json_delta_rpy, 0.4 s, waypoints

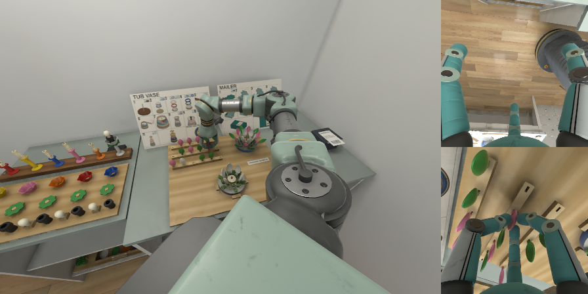R 480 -461 69, 5 -4 -100, -81 58 -6, 10, tips 0 -14 146, 11 7 147, -11 7 147. L 554 333 340, 0 0 -100, 0 -100 0, 142, tips 0 82 147, 71 -41 147, -71 -41 147. Base. Head -51 45. Camera 78 -64 611, 45 -55 -70, -77 -63 0

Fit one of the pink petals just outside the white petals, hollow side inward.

{"right": {"position": {"x": 0.1, "y": 0.1, "z": -2.4}, "rotation": {"roll": 0.0, "pitch": -0.1, "yaw": 0.0}, "grip": 0.00, "thumb": {"thumb_x": 0.0, "thumb_y": 5.2, "thumb_z": -1.9}, "index": {"index_x": -7.0, "index_y": -4.4, "index_z": -3.5}, "middle": {"middle_x": 7.1, "middle_y": -4.4, "middle_z": -3.5}}, "left": {"position": {"x": 0.0, "y": 0.2, "z": 0.0}, "rotation": {"roll": 0.0, "pitch": -0.1, "yaw": 0.0}}}
